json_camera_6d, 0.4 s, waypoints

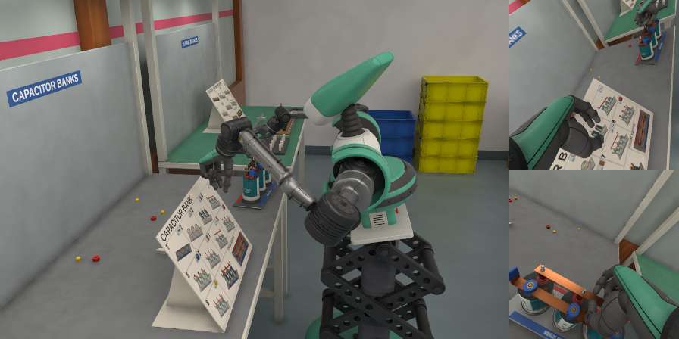R 2 -40 1905, -4 99 16, -96 -8 26, 5, tips 17 32 107, 18 59 108, 6 45 62, -10 43 56, -22 42 51. L -94 47 1294, 3 93 36, 63 26 -73, 20, tips 15 -29 124, 24 -65 125, 6 -64 125, -10 -40 66, -21 -39 59. Base. Camera 784, -3 -93 -36
{"right": {"position": [0.002, -0.040, 1.905], "rotation": [-0.267, 0.138, -0.954, -0.963, -0.083, 0.257], "gripper": 0.005, "thumb": [0.017, 0.032, 0.107], "index": [0.018, 0.059, 0.108], "middle": [0.006, 0.045, 0.062], "ring": [-0.010, 0.043, 0.056], "little": [-0.022, 0.042, 0.051]}, "left": {"position": [-0.094, 0.047, 1.294], "rotation": [0.778, -0.247, 0.577, 0.627, 0.264, -0.733], "gripper": 0.020, "thumb": [0.015, -0.029, 0.124], "index": [0.024, -0.065, 0.125], "middle": [0.006, -0.064, 0.125], "ring": [-0.010, -0.040, 0.066], "little": [-0.021, -0.039, 0.059]}, "base": [0.000, 0.000, 0.000]}

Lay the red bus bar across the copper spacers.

{"right": {"position": [0.003, -0.030, 1.908], "rotation": [-0.267, 0.139, -0.954, -0.963, -0.083, 0.257], "gripper": 0.000, "thumb": [0.018, 0.039, 0.103], "index": [0.020, 0.051, 0.104], "middle": [0.006, 0.045, 0.063], "ring": [-0.010, 0.043, 0.056], "little": [-0.021, 0.041, 0.052]}, "left": {"position": [-0.094, 0.047, 1.294], "rotation": [0.778, -0.247, 0.577, 0.627, 0.264, -0.733], "gripper": 0.020, "thumb": [0.015, -0.029, 0.124], "index": [0.024, -0.065, 0.125], "middle": [0.006, -0.064, 0.125], "ring": [-0.010, -0.040, 0.066], "little": [-0.021, -0.039, 0.059]}, "base": [0.000, 0.000, 0.000]}
